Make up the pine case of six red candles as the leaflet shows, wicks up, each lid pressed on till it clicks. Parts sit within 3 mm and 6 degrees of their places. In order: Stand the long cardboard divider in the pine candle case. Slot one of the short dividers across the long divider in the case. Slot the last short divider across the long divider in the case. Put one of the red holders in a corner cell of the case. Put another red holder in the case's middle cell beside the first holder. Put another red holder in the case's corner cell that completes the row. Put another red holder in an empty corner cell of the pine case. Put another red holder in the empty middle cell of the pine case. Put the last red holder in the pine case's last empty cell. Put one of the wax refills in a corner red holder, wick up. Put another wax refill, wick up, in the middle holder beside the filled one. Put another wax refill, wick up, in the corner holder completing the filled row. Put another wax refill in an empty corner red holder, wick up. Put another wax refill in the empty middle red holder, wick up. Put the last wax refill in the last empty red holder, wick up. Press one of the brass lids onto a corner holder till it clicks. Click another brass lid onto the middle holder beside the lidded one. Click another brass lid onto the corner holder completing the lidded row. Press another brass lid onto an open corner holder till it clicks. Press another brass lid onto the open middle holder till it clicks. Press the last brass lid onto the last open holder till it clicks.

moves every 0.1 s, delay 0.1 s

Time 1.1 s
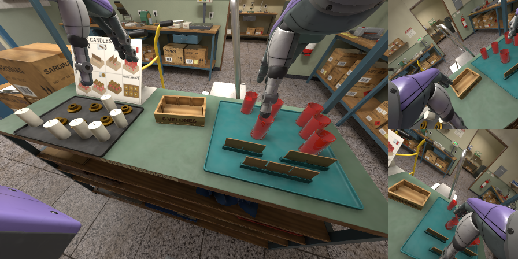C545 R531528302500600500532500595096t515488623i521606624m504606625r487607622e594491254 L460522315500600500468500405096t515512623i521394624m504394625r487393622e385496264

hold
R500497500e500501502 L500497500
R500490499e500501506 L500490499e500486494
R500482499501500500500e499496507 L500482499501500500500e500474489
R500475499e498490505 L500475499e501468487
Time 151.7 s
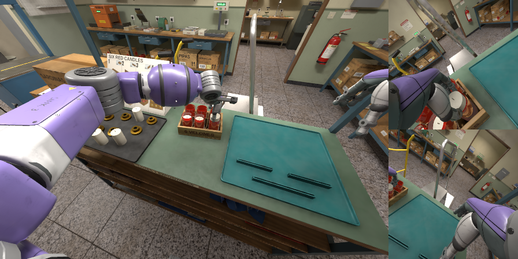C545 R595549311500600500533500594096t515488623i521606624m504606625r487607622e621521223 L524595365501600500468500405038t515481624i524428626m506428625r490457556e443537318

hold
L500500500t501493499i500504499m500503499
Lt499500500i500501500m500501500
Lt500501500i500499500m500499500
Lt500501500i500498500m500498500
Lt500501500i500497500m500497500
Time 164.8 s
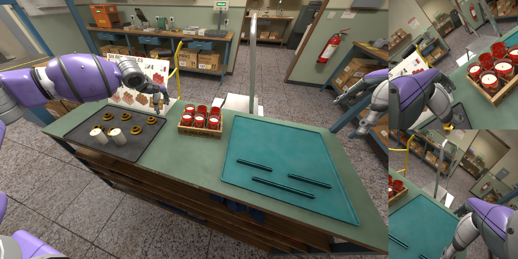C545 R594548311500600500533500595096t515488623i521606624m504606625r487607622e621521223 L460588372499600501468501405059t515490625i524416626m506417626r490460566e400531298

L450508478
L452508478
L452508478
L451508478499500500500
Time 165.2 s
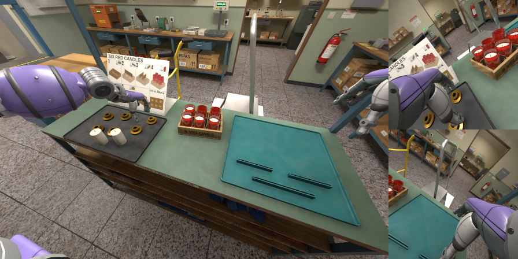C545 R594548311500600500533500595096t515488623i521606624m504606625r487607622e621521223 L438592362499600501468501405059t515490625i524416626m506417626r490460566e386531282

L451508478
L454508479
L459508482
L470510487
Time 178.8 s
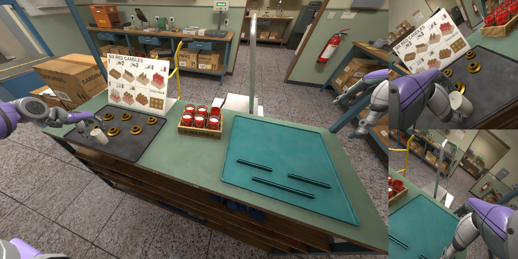C545 R594548311500600500533500594096t515488623i521606624m504606625r487607622e621521223 L388606350500600500468500405046t515484624i524423626m506423625r490460566e377529259

Lt500496500i500506500m500505500
Lt500496500i500501500m500505500
Lt500501500m500502500
Lt500495499i499504499
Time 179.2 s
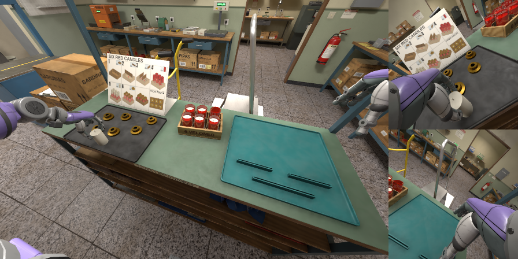C545 R594548311500600500533500594096t515488623i521606624m504606625r487607622e621521223 L388606350500600500468500405041t515483625i524427626m506428626r490460566e377529259

Lt501490499i499507499m500503499r500500497
hold
Lt501490499m500504499r500500497
Li499507499m500505499r500500497
L500494500t501490498r500500497
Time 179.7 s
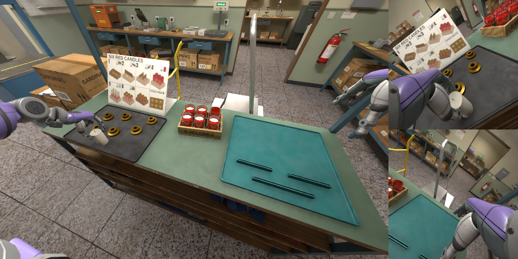C545 R594548311500600500533500594096t515488623i521606624m504606625r487607622e621521223 L388606350500600500468500405039t515482625i524428626m506428625r490460563e377529259

L501484500t501489498
L509476502r500500497
L523471505
L537474509t501487498i499507498m500505498r500499497
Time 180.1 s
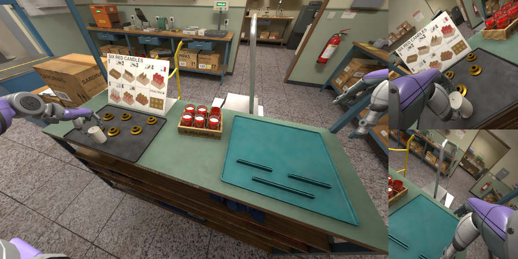C545 R594548311500600500533500594096t515488623i521606624m504606625r487607622e621521223 L389600350500600500468500405038t515482624i524428626m506429625r490460560e376529258

L546482511t501486498i499508498m500506498
L553487513
L554488513r500499499
L553488512
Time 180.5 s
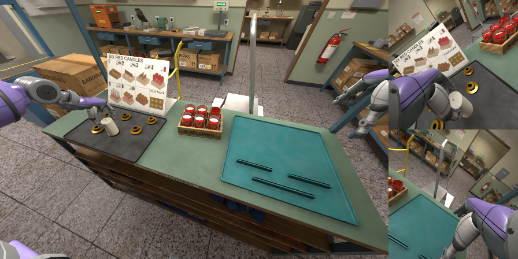C545 R594548311500600500533500594096t515488623i521606624m504606625r487607622e621521223 L411591355500600500468500405038t515482625i524429626m506429625r490459557e378528265

L554488512
L553488512r499499499
L554488512
L554488513
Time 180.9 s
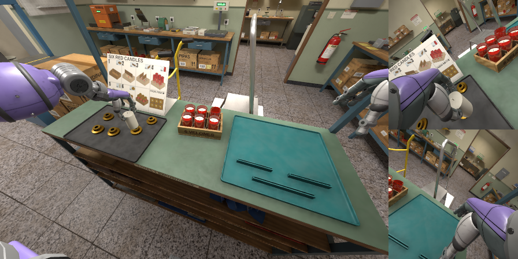C545 R594548311500600500533500594096t515488623i521606624m504606625r487607622e621521223 L434586360500600500468500405038t515482625i524429626m506429625r490458556e384530278

L554487513e522499535
L552488512e525496535
L554488512
L554490512
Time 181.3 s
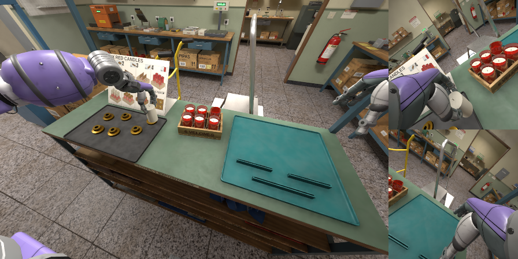C545 R595549311500600500533500594096t515488623i521606624m504606625r487607622e621521223 L454581365500600500468500405038t515482625i524429626m506429625r489457556e392530290

L553489513
L554492512
L554495512
L554497513e545496527
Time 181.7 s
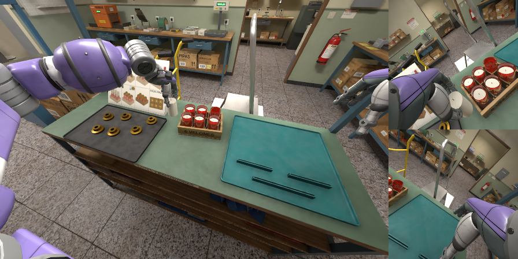C545 R594548311500600500533500594096t515488623i521606624m504606625r487607622e621521223 L477577370500600500468500405038t515482625i524429626m506429625r489457556e407530304

L555499513
L554499512
L555500512
L552499512
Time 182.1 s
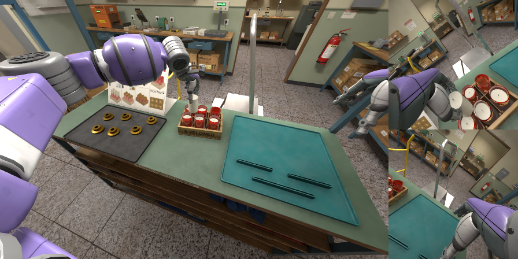C545 R594549311500600500533500594096t515488623i521606624m504606625r487607622e621521223 L504577377500600499468499405038t515482625i524429626m506429625r489457556e433529316

L550499511
L540501509e542498505
L527505507
L515505505
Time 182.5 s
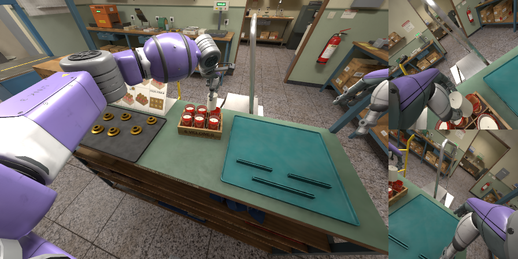C545 R594549311500600500533500594096t515488623i521606624m504606625r487607622e620521223 L522577380500600499468499405038t515482625i524429626m506429625r489457556e449529319

L506503502
hold
hold
L500500500
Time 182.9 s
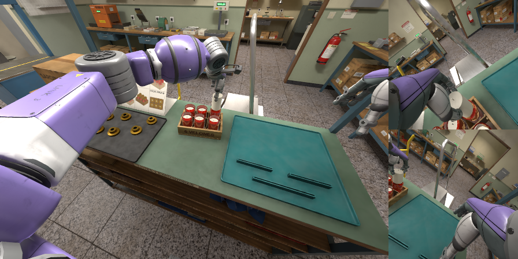C545 R594548311500600500533500595096t515488623i521606624m504606625r487607622e621521223 L527578382500600500468500405038t515482625i524429626m506429625r489457556e454530319

hold
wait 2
L500504501t500486497
L501508501499500501500
L501510501
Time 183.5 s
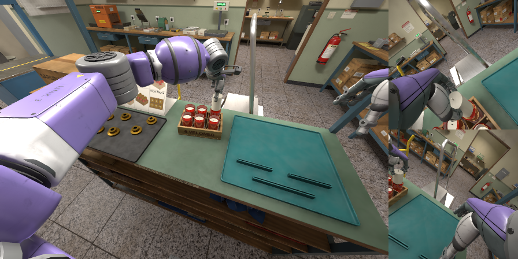C545 R594548311500600500533500594096t515488623i521606624m504606625r487607622e621521223 L527579382500600500468500405038t515482624i524429626m506429625r489457556e454530319

L500511500
L499516500
L500520500
L500523500
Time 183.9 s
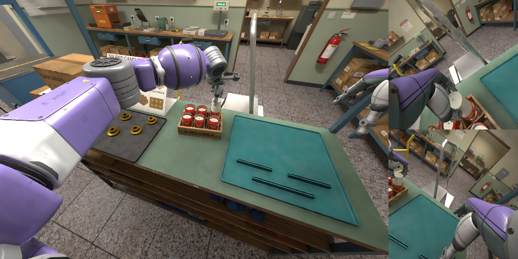C545 R594548311500600500533500594096t515488623i521606624m504606625r487607622e621521223 L527586382499600499468499405038t514482624i524429626m506429625r489457556e455533319

L500522500
L500517500
L500510500
L500505500
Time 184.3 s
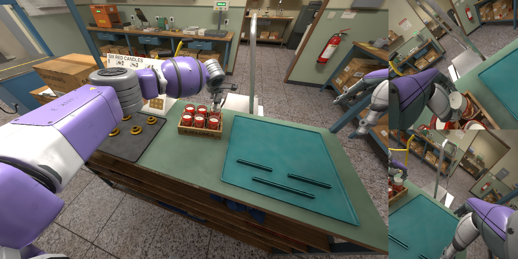C545 R594548311500600500533500594096t515488623i521606624m504606625r487607622e621521223 L527594382499600499468499405038t514482624i524429626m506429625r489457556e455538318

L500502500
hold
L500500500
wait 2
L500500500t501493499i500504499m500503499
Lt501500500i500501500m500501500
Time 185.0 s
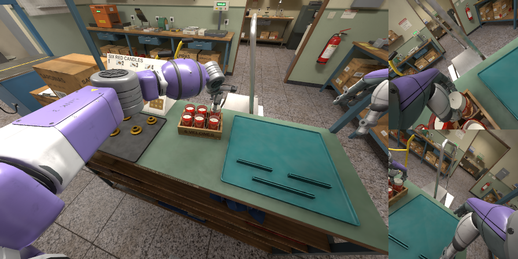C545 R594548311500600500533500594096t515488623i521606624m504606625r487607622e621521223 L527595382500600499468499405038t514482624i524429626m506429625r489457556e456539318

Lt500501500i500499500m500499500
Lt500501500i500498500m500498500
Lt500501500i500497500m500497500
Lt500502500i500497500m500497500
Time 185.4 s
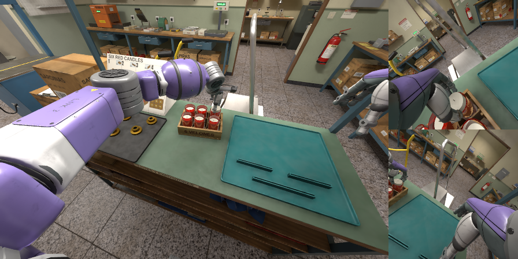C545 R594548311500600500533500594096t515488623i521606624m504606625r487607622e621521223 L527595382500600499468499405042t515484624i524427626m506427625r489457556e456539318

Lt500504500i500493500m500494500r500502504
Lt500502500i500495500r501503506
Lm500496500r501502508
hold
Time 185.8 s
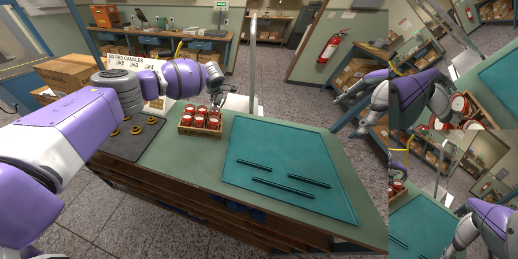C545 R594548311500600500533500594096t515488623i521606624m504606625r487607622e621521223 L527595382500600499468499405051t515486624i524421626m506421625r490460560e456538318

L500495500r500500504e499494500
L500485500e498489501
L494478501r500500502
L483476504
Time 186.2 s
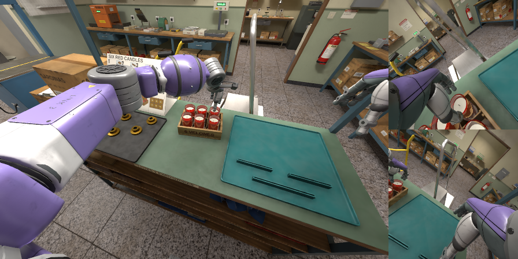C545 R594548311500600500533500594096t515488623i521606624m504606625r487607622e621521223 L527591382500600499468499405051t515486624i524421626m506420625r490460565e455536319

L470484507
L460499510
L455510511501500500500
L456513511e467504494
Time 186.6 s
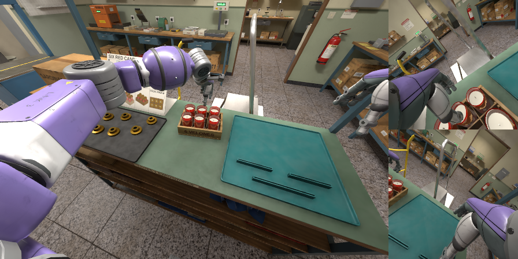C545 R594548311500600500533500595096t515488623i521606624m504606625r487607622e621521223 L512587386500600499468499405051t515486624i524421626m506420625r490460566e445534318

L461511509e474502495
L468509508e480502495
L480506505
L492502502
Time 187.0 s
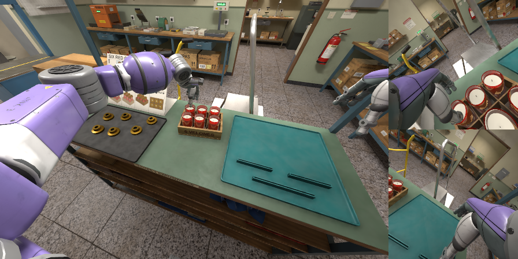C545 R594548311500600500533500595096t515488623i521606624m504606625r487607622e621521223 L497591389500600500468500405051t515486624i524421626m506420625r490460566e434536316

hold
L500500500
hold
L500500500500500499500 B501502503
B503506512
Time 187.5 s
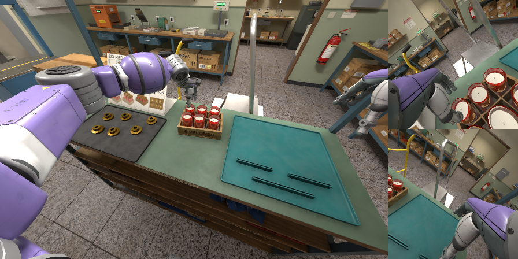C545 R594548311500600500533500594096t515488623i521606624m504606625r487607622e621521223 L496591390500600500468500405051t515486624i524421626m506420625r490460566e432536316

B507513524
B510520536
B513525546
B515529555
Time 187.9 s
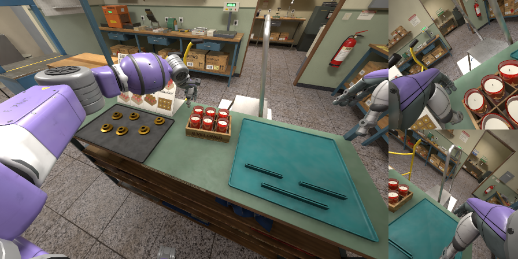C545 R594548311500600500533500595096t515488623i521606624m504606625r487607622e620521223 L496591390500600500468500405051t515486624i524421626m506420625r490460566e432536316

B516533561
B517535566
B517536567
B517535566
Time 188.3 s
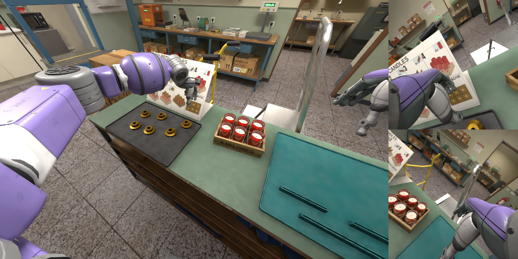C545 R594548311500600500533500595096t515488623i521606624m504606625r487607622e620521223 L496591390500600500468500405051t515486624i524421626m506420625r490460566e432536316

B516533561
B514529554
B513525547
B510520538
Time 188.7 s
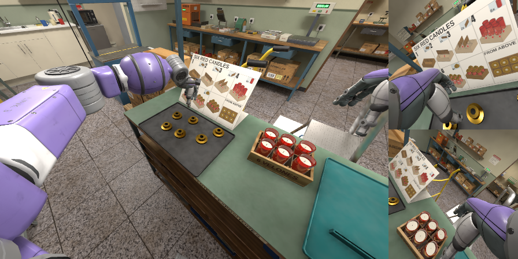C545 R594548311500600500533500594096t515488623i521606624m504606625r487607622e620521226 L496592390501600500468500405051t515486624i524421626m506420625r490460566e429536316

B507513525
B503506513
hold
hold
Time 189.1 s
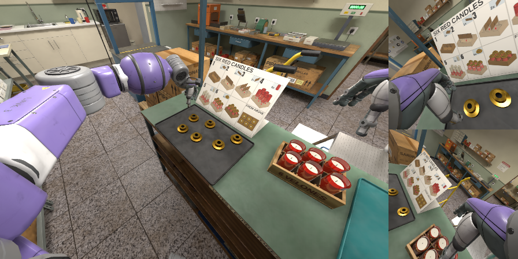C545 R595548311500600500533500594096t515488623i521606624m504606625r487607622e621521223 L496592390501600500468500405051t515486624i524421626m506420625r490460566e433536315

hold
hold
hold
hold
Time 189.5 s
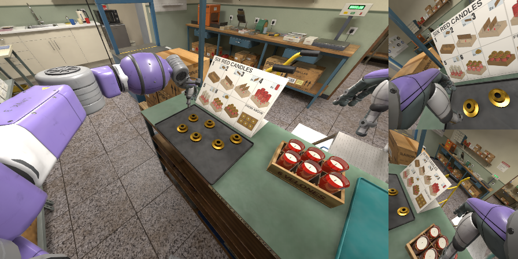C545 R594548311500600500533500594096t515488623i521606624m504606625r487607622e621521223 L496592390500600500468500405051t515486624i524421626m506420625r490460566e432536316

hold
L503505504
L505512508
L506520508
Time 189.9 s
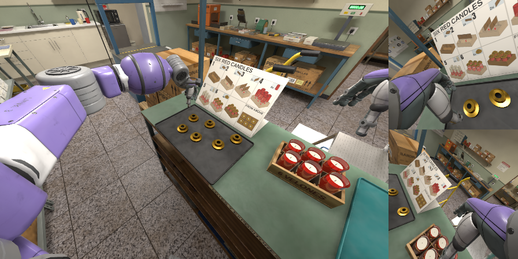C545 R594548311500600500533500594096t515488623i521606624m504606625r487607622e621521223 L497593391500600500468500405051t515486624i524421626m506420625r490460566e435537316

L505526506
L502533504
L500537502
L500534500
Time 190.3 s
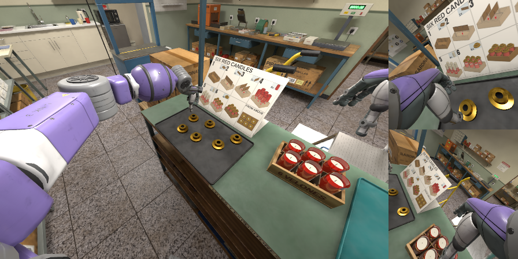C545 R594548311500600500533500594096t515488623i521606624m504606625r487607622e621521223 L498605393500600500468500405051t515486624i524421626m506420625r490460566e439544316

L500528500
L500520500
L500513500
L500507500
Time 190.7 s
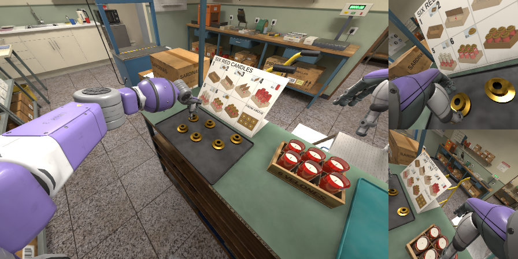C545 R594548311500600500533500594096t515488623i521606624m504606625r487607622e621521223 L498616393500600500468500405051t515486624i524421626m506420625r490460566e442548316

L500503500
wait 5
L501500500
hold
hold
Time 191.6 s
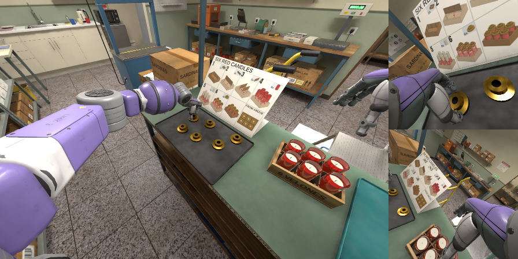C545 R594548311500600500533500594096t515488623i521606624m504606625r487607622e621521223 L499618393500600500468500405051t515486624i524421626m506420625r490460566e442549315

hold
Lt500495500i499505500m500505500
hold
Lt500495500i500506500m500505500
Lt500496500i500506500m500505500
Lt500496500i500506500m500505500
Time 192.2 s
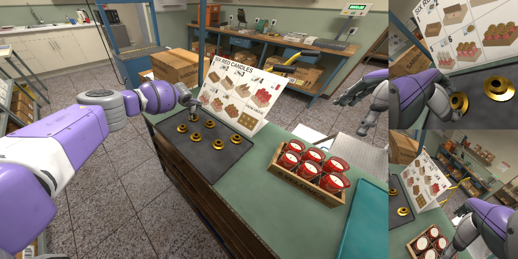C545 R594548311500600500533500594096t515488623i521606624m504606625r487607622e621521223 L499618393500600500468500405042t515482624i523425626m506425625r490460566e442549315

Lt500496500i500506500m500505500
Lt500496500i500506500m500505500
Lt500501500i500501500m500505500
Lt500501500m500505500
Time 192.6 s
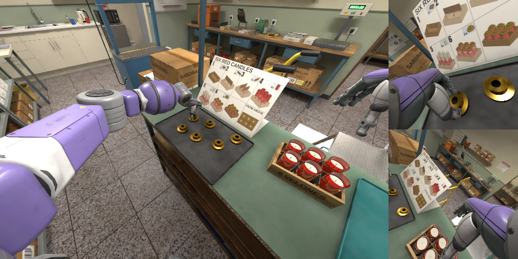C545 R594548311500600500533500594096t515488623i521606624m504606625r487607622e621521223 L499618393500600500468500405033t515479625i524431626m506431625r490460566e442549315

Lt501493499i499505499m500502499
Lt502479495i499511497m500507497r500500498
Lt502477495i499512497r500500497
Lt502476493i499513496m500509496
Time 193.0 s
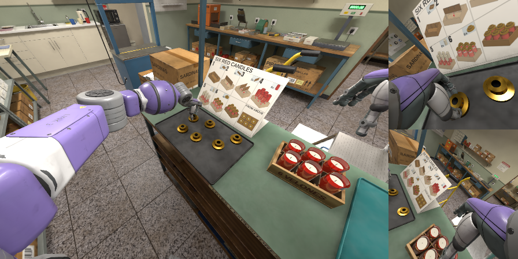C545 R594548311500600500533500594096t515488623i521606624m504606625r487607622e621521223 L499618393500600500468500405031t515479624i524433626m506433625r490460566e442549315

Lt502475493i498514496m500511496r500500497
L500495499500501501500t503474493r500500497e498493502
L499485498
L497475493500504500500r500500497
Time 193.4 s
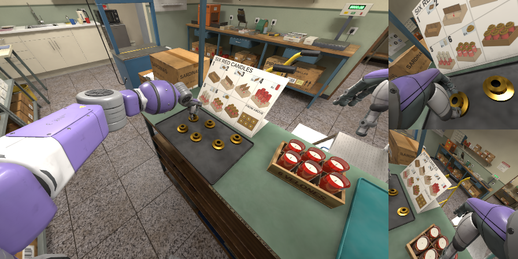C545 R594548311500600500533500594096t515488623i521606624m504606625r487607622e621521223 L499617393500600500467500406029t514477624i524433626m507433625r490460562e442548316

L493468485500510500500
L489469477499515500500t504472491i497515495m499512495r500499497
L488472472499518500500t504469489i497517494m499514494
L488478471499520500500t505466488i497519494m499515494r500499498
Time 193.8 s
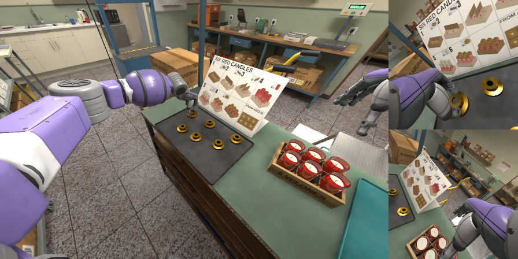C545 R594548311500600500533500595096t515488623i521606624m504606625r487607622e621521223 L496604387500600501455500411029t514477624i524433626m506433625r490459559e431542315

L488478470499520499500r500499498
L488478471499519499500e471488487
L487479471499519500500t504467488r500499499e474488488
L489482475499517500500e479491489
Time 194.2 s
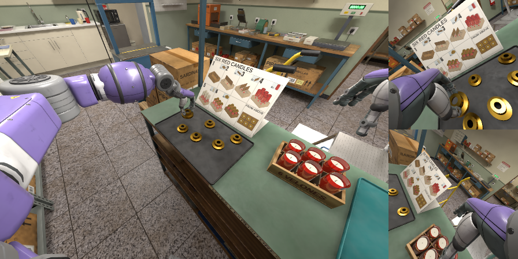C545 R594548311500600500533500595096t515488623i521606624m504606625r487607622e621521223 L491595374500600501432501427028t515477624i524433626m506434625r490458556e417538309

L492487480499513500500
L496489489499508500500
L498497495
hold
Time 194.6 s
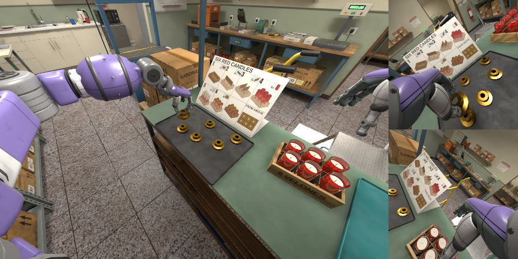C545 R594548311500600500533500595096t515488623i521606624m504606625r487607622e621521223 L487589366500600500419500442028t515477624i524433626m506433625r490457556e410535306

L500500500
hold
B499498497
B498494489
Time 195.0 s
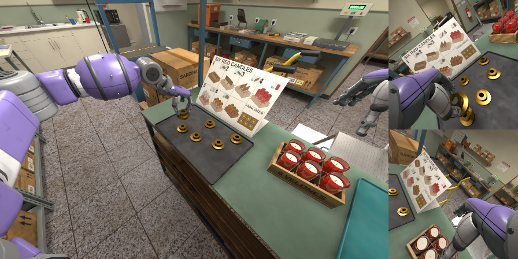C545 R594548311500600500533500594096t515488623i521606624m504606625r487607622e621521223 L487588366500600500418500442028t515477624i524433626m506433625r490457556e409535306

B495488477
B492482465
B490476455
B488472447
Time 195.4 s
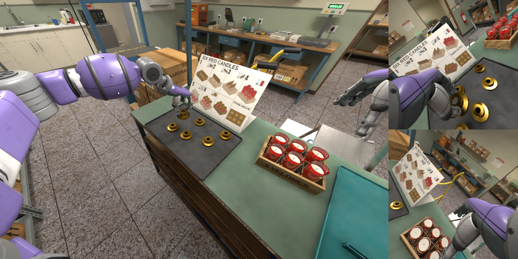C545 R595548311500600500533500594096t515488623i521606624m504606625r487607622e620521226 L487588366500600499418500442028t515477624i524433626m506433625r490457556e407535305

B486469441
B484466435
B484466435
B485467437
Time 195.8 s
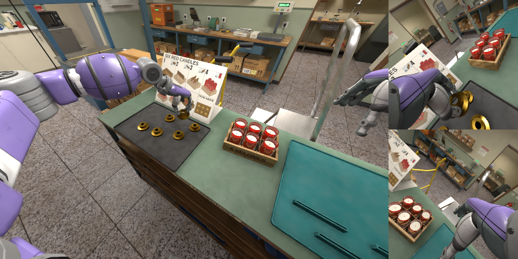C545 R594548311500600500533500594096t515488623i521606624m504606625r487607622e620521223 L487588366500600499418499442028t515477624i524433626m506433625r490457556e409535306

B486469439
B486471442
B488475450
B491478459
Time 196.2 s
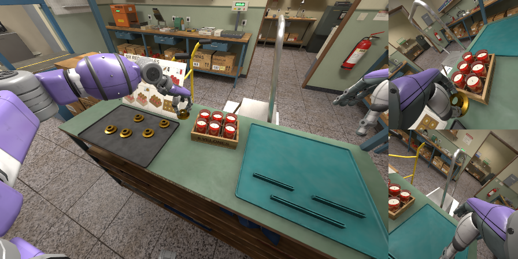C545 R594548311500600500533500595096t515488623i521606624m504606625r487607622e619521226 L487588366500600499419499442028t515477624i524433626m506433625r490457556e406535305

B494484470
B496491482
hold
hold
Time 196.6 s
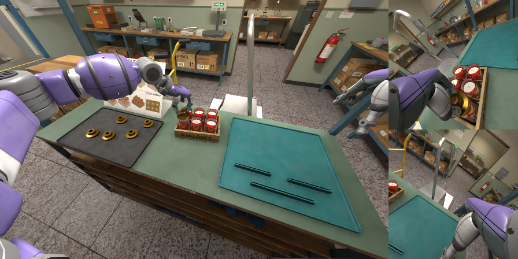C545 R594549311500600500533500595096t515488623i521606624m504606625r487607622e620521224 L487588366500600500419499442028t515477624i524433626m506433625r490457556e409535306

hold
hold
hold
hold
